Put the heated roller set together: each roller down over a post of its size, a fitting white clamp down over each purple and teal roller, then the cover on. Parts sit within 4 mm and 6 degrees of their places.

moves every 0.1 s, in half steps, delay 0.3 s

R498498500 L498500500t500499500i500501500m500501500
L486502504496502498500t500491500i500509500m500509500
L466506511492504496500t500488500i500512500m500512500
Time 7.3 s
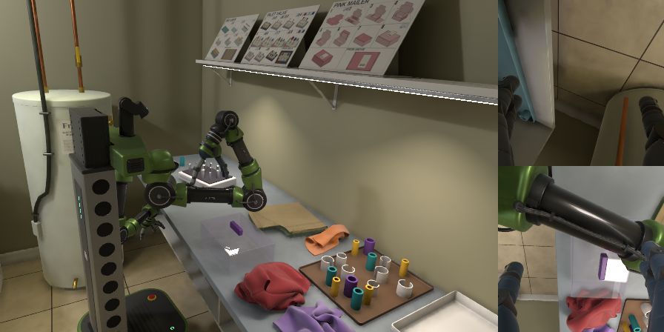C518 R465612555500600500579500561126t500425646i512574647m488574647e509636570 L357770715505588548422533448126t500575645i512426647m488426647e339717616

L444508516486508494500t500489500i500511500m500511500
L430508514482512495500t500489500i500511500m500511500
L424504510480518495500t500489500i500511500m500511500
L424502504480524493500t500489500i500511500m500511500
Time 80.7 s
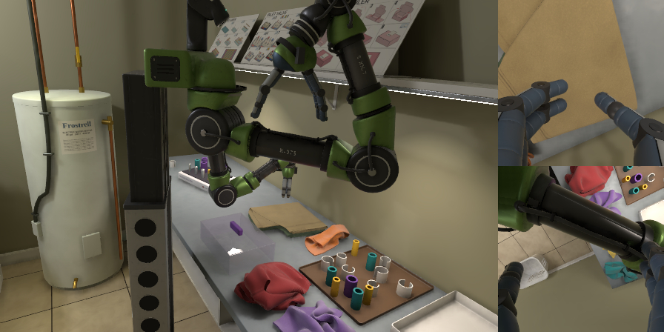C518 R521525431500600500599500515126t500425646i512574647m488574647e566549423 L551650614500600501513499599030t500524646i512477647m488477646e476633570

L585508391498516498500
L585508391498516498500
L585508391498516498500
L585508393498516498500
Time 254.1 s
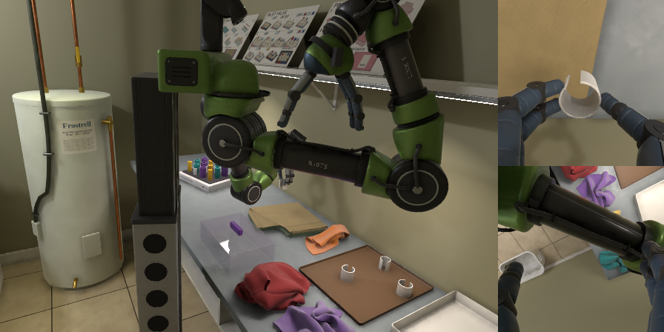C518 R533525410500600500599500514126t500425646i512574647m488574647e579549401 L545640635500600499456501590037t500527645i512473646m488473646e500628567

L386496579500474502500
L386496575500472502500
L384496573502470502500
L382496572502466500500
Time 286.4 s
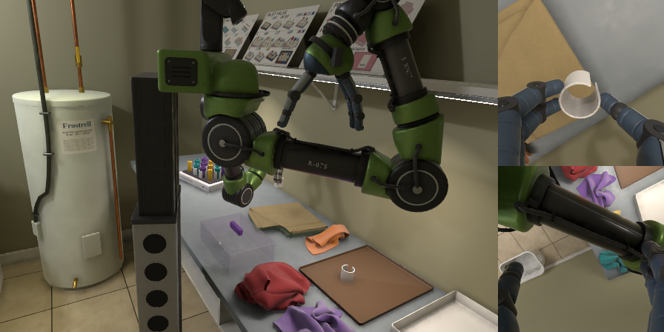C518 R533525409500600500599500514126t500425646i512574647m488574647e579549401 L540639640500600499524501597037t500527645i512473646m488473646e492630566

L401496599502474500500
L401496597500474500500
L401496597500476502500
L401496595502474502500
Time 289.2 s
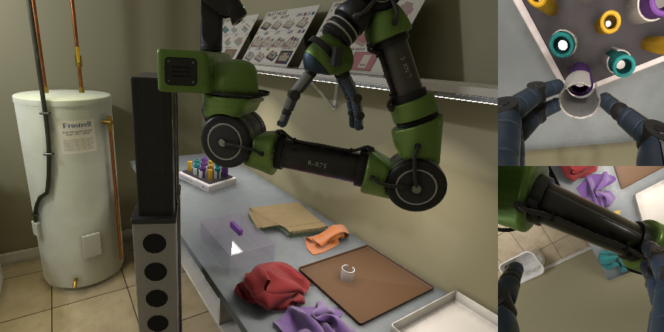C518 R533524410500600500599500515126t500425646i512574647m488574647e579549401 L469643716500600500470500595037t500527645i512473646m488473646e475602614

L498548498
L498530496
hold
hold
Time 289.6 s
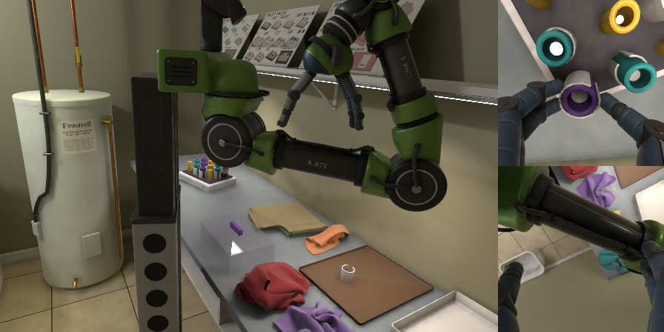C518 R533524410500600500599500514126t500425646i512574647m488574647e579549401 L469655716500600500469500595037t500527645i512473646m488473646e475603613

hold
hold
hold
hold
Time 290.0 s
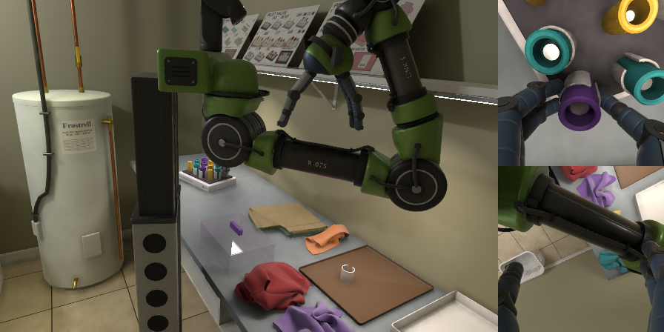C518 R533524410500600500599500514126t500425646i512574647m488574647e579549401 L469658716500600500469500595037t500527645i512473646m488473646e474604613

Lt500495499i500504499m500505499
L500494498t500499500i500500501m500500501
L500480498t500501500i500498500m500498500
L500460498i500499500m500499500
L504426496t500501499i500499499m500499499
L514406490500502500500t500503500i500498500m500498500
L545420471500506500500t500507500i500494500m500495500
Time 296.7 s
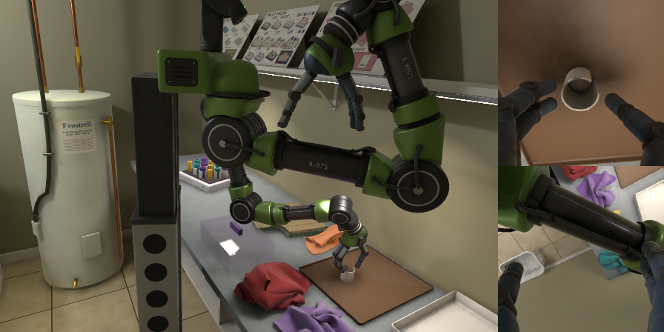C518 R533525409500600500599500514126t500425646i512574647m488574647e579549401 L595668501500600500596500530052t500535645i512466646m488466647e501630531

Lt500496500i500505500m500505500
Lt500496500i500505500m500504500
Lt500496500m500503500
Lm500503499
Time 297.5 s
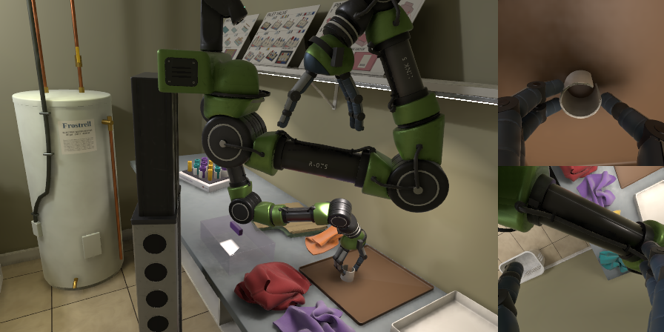C518 R533525409500600500599500514126t500425646i512574647m488574647e579549401 L595670501500600500595500530039t500529645i512473647m488473647e501630531

L496432514
L493408528
L487398550500496500500
L482402573500492500500
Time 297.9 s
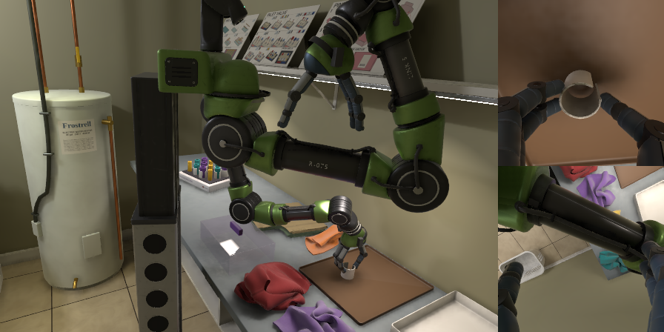C518 R533525409500600500599500515126t500425646i512574647m488574647e579549401 L595667501500600500595500530037t500528645i512474646m488474646e501630531

L477418593500480502500
L475434607500468502500
L473452617500460502500
L472464625502460500500
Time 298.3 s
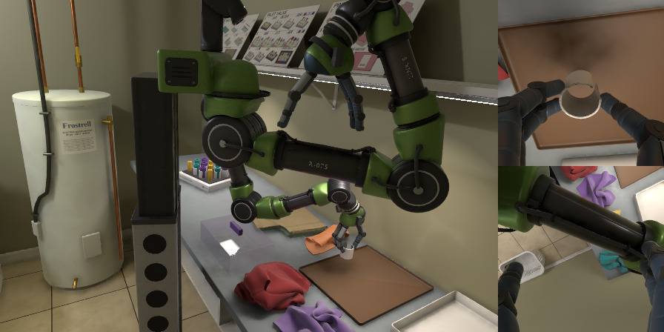C518 R533525409500600500599500514126t500425646i512574647m488574647e579549401 L593650510501600499595499533037t500528645i512474646m488474646e502630532

L470478629502462500500
L470486631502464502500
L470490631500466502500
L470492631500466500500
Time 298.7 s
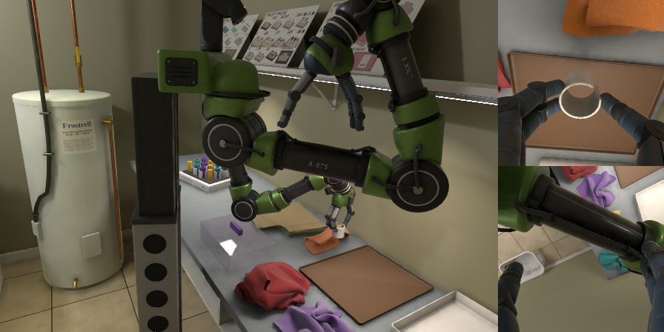C518 R533525409500600500599500514126t500425646i512574647m488574647e579549401 L589642530501600499585500552037t500528645i512474646m488474646e501631537

L470492631502466500500
L470494631502466500500
L470492631502468502500
L470492631502468500500
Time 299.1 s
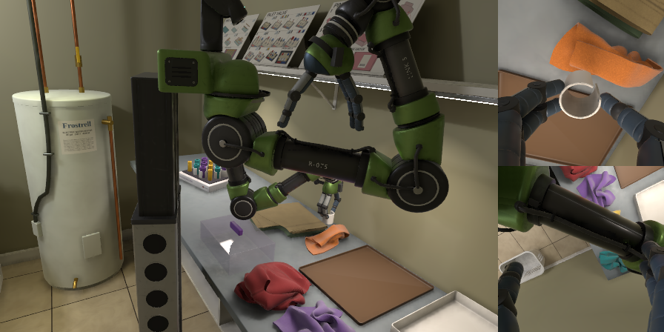C518 R533525409500600500599500514126t500425646i512574647m488574647e579549401 L584640552500600499573501569037t500528645i512474646m488474646e499632542

L470492631502468500500
L470492631502466500500
L470492631500466500500
L470492631500466500500
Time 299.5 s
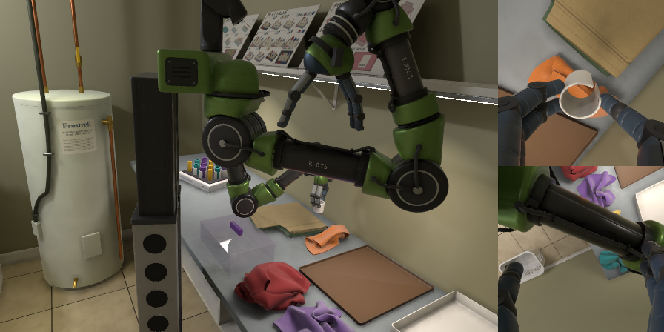C518 R533525409500600500599500514126t500425646i512574647m488574647e579549401 L579639575500600499558501582037t500528645i512474646m488474646e498632547

L472492631502466500500
L472494629502466502500
L470494629502466502500
L470496629502466500500
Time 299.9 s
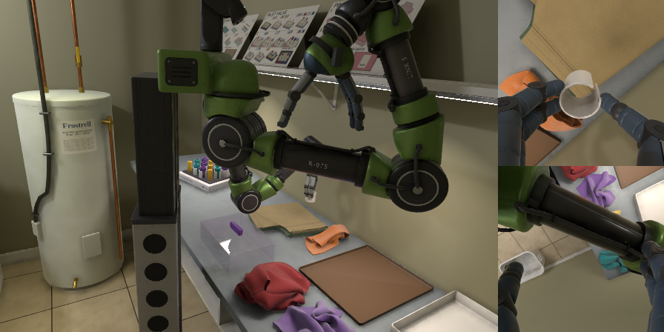C518 R533525409500600500599500514126t500425646i512574647m488574647e579549401 L574638597501600499540501592037t500528645i512474646m488474646e500631553

L470498631502468500500
L470500629502470500500
L470502625502474500500
L471504617502476500500
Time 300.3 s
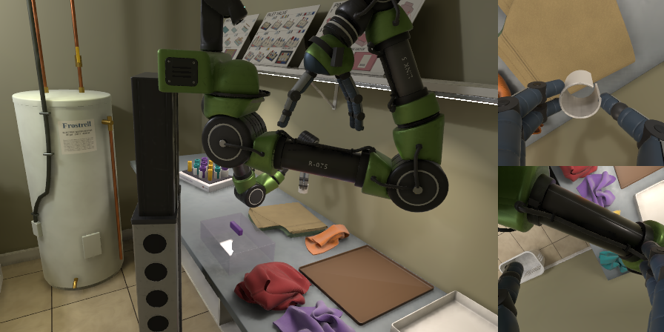C518 R533525409500600500599500514126t500425646i512574647m488574647e579549401 L569637620500600499521501598037t500528645i512474646m488474646e504628562

L477504595502482500500
L484504569502486500500
L491502536
L494500516
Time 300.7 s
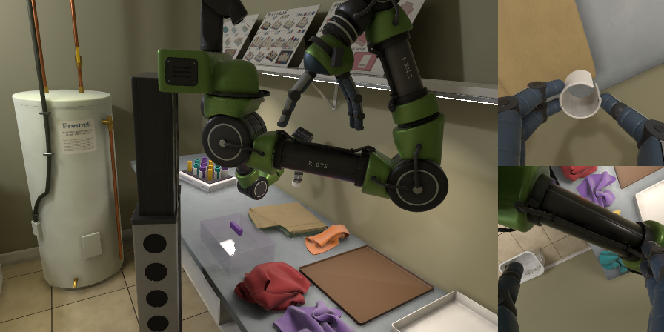C518 R533525410500600500599500515126t500425646i512574647m488574647e579549401 L564638641500600499505501600037t500528645i512474646m488474646e507624572

hold
hold
hold
hold
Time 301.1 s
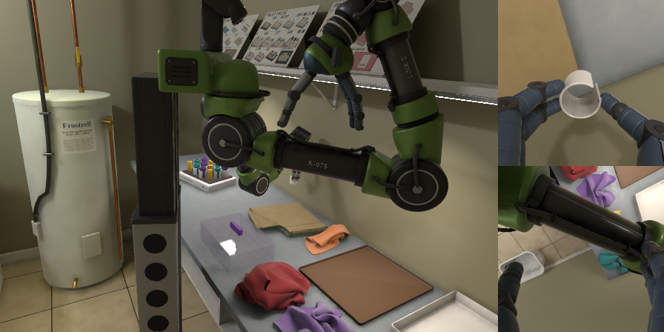C518 R533525410500600500599500514126t500425646i512574647m488574647e579549401 L563639648500600500500500600037t500528645i512474646m488474646e508622576

hold
L498498498
L498498496
hold
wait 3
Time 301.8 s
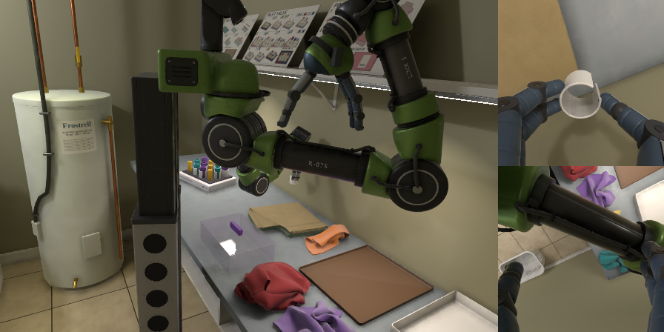C518 R533525410500600500599500515126t500425646i512574647m488574647e579549401 L563638648500600500500500600037t500528645i512474646m488474646e508622576

B498504501
B493510503
B488517505
B483524507
B479531509
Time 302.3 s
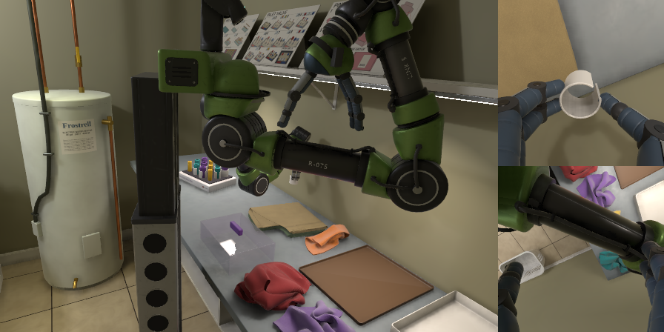C518 R533525410499600500599501515126t500425646i512574647m488574647e579549402 L562638648500600500500500600037t500528645i512474646m488474646e508622576

B474538511
B470543512
B467548513
L498500500 B464551515
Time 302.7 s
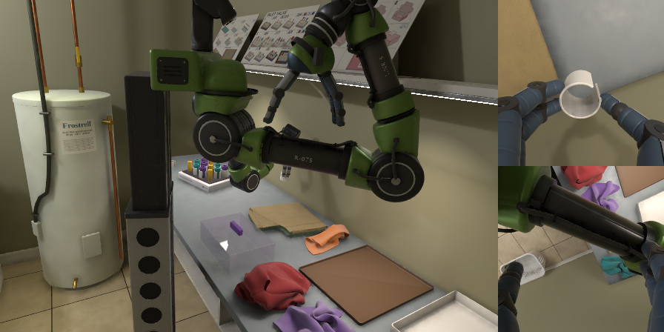C518 R525525421500600500599500517126t500425646i512574647m488574647e573548412 L549638660500600500498500600037t500528645i512474646m488474646e498623586

B462555516
B460558517
B459560517
B458560517
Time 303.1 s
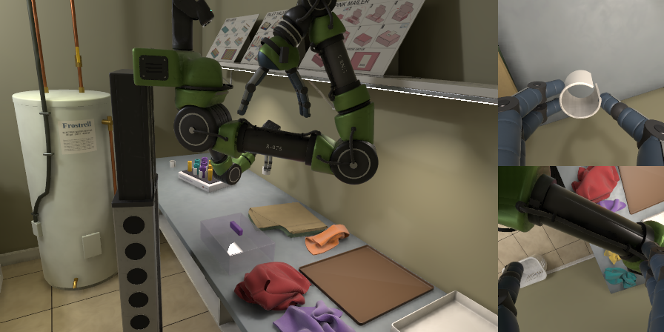C518 R511525442499600500598501521126t500425646i512574647m488574647e559549433 L525638681500600500494500600037t500528645i512474646m488474646e478623604

B458560517
B458559517
B460557517
B462554516
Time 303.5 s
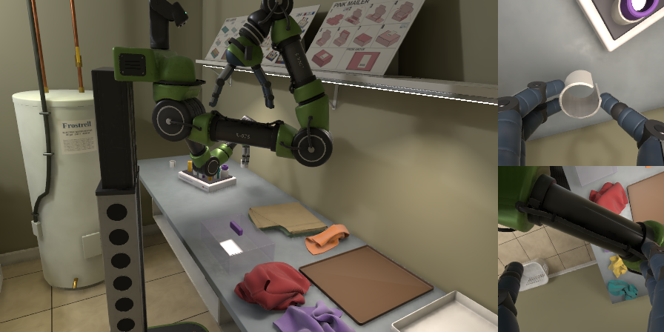C518 R492524467500600500597500526126t500425646i512574647m488574647e541549460 L494639706500600500489500599037t500528645i512474646m488474646e451623626

B464551515
B467547513
B471542512
B476536510
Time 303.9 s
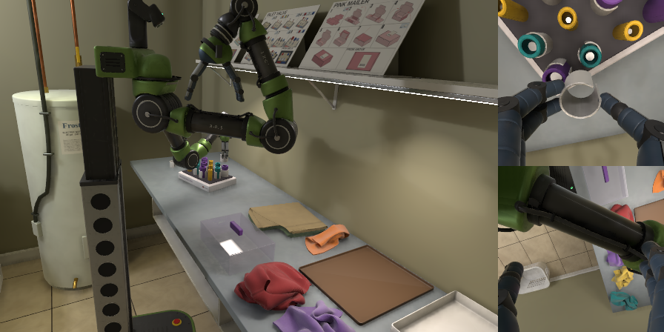C518 R473524489500600500595500530126t500425646i512574647m488574647e522549485 L463639728500600500484500599037t500528645i512474646m488474646e424622647

B480529509
B484523507
B489516505
B494509502
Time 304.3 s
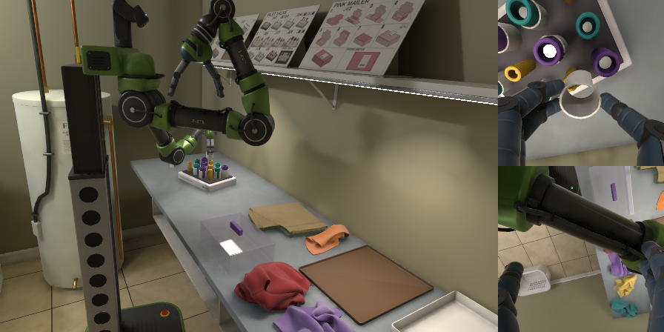C518 R458524505500600500594500533126t500425646i512574647m488574647e507549503 L441639743500600500481500598037t500528645i512474646m488474646e404622661

hold
hold
hold
hold
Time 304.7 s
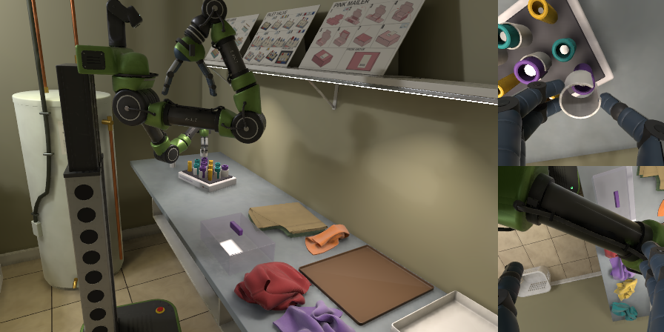C518 R453524509500600500594500535126t500425646i512574647m488574647e500549510 L433639748500600500480500598037t500528645i512474646m488474646e395622666

hold
hold
L498502506500504500500
L500506512500506500500
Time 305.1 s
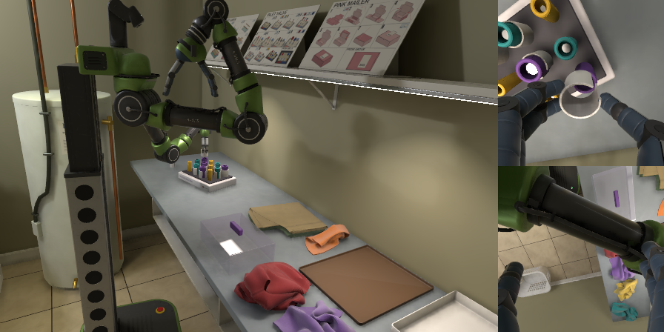C518 R454525509500600500594500535126t500425646i512574647m488574647e500549510 L434639748500600500480500598037t500528645i512474646m488474646e395622666

L500510510500506500500
L500514506
L498522502
L496532500
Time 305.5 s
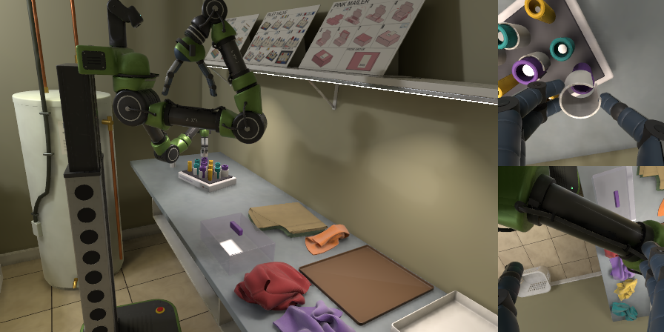C518 R454525509500600500594500534126t500425646i512574647m488574647e500549510 L434639749500600500482500598037t500528645i512474646m488474646e395622667

L496550498
L498564498
L498572498
L498568498
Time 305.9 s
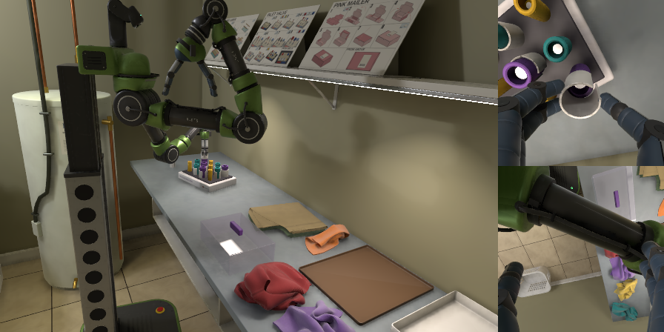C518 R454525509500600500594500535126t500425646i512574647m488574647e500549510 L434644750500600500483500599037t500528645i512474646m488474646e394623666

L498552498
L498530500
hold
hold
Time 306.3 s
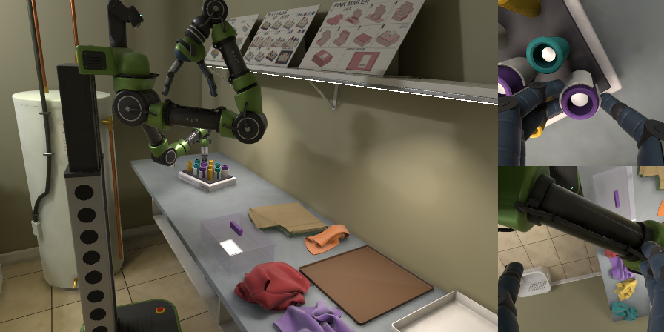C518 R454525509500600500594500534126t500425646i512574647m488574647e500549510 L434656749500600499483501599037t500528645i512474646m488474646e392625663

L498500498
hold
hold
L498498500t500495499i500504499m500505499
L498494500t500499500i500501500m500501500
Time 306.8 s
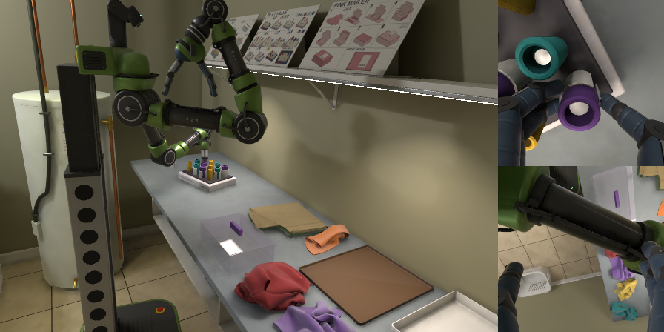C518 R454525509500600500594500534126t500425646i512574647m488574647e500549510 L434659749500600500483500599037t500528645i512474646m488474646e392625662

L498482500t500501500i500498500m500498500
L498462500t500502500i500497500m500497500
L496434500t500504500i500496500m500496500
L488414504t500500499i500500499m500500499
L459424519t500501500i500499500m500499500
L427456536
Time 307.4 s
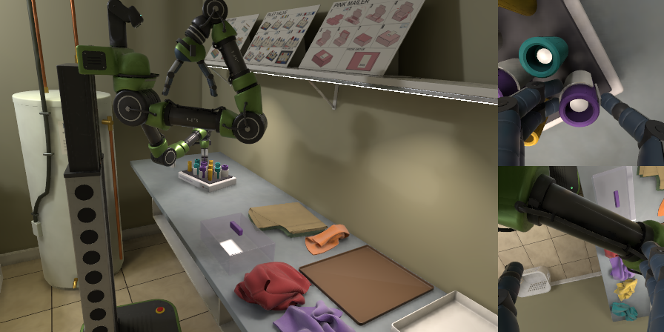C518 R454525509500600500594500535126t500425646i512574647m488574647e500549510 L434656750500600500483500599041t500530645i512472646m488472647e392625663

L401496549
L394522555
L392540555
L394546553
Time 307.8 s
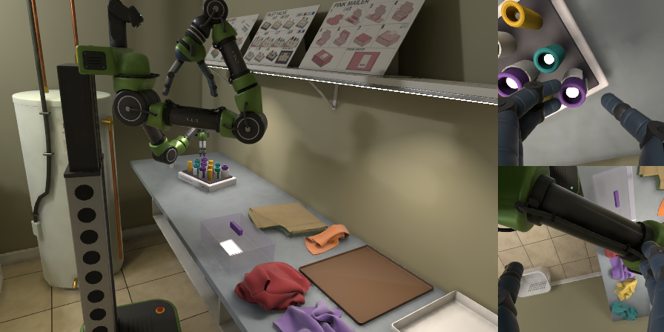C518 R454525509500600500594500535126t500425646i512574647m488574647e500549510 L428644752500600500483500599044t500531645i512470646m488470647e392623667

L394548553502500500500
L394546553
L394544553
L392542553
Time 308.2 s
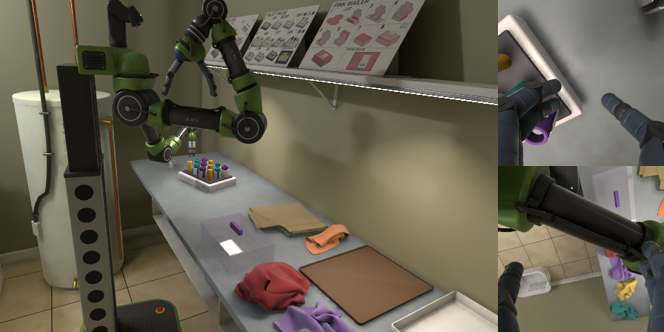C518 R454524509500600500594500534126t500425646i512574647m488574647e500549510 L410650762500600499483501599044t500532645i512470646m488470647e385624669

L396540553
L401536549
L421528538
L443518528
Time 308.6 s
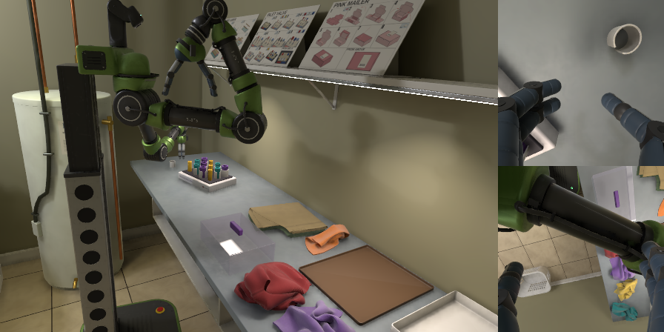C518 R454525509500600500594500534126t500425646i512574647m488574647e500549510 L392658771500600500483500599044t500532645i512470646m488470647e378623672

L468508515
hold
hold
hold
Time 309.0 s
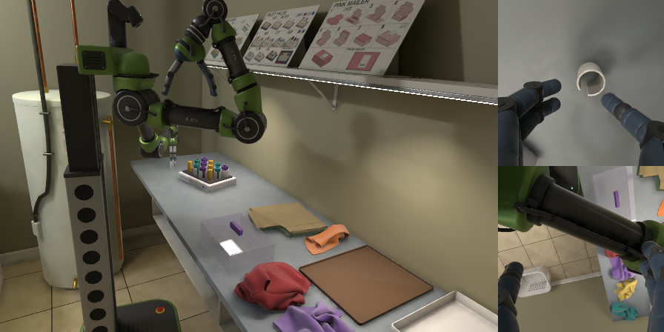C518 R454524509500600500594500534126t500425646i512574647m488574647e500549510 L377663779500600500483500599044t500532645i512470646m488470647e373621677

hold
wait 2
L498512504
L500524510
L500534510
